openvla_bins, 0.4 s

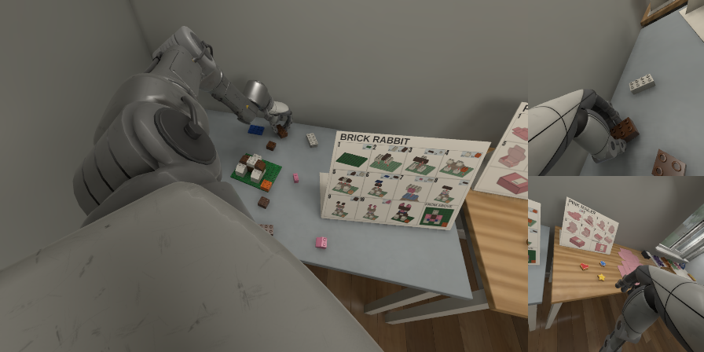R 657 298 291, 0 57 82, 83 -46 32, 104, tips 9 -10 133, 25 112 135, 7 113 135, -11 113 131. L 69 -199 1031, 0 57 82, -87 41 -29, 25, tips 15 -31 134, 25 -72 135, 8 -73 135, -11 -46 61. Base. Head 55 55. Camera 766, 0 -57 -82

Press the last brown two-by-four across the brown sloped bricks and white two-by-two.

128 128 128 128 128 128 255 128 128 128 128 128 128 128 128 128 128 128 128 152 154 88 128 117 113 25 128 128 128 128 128 128 128 128 128 128 128 128 128 128 128 128 128
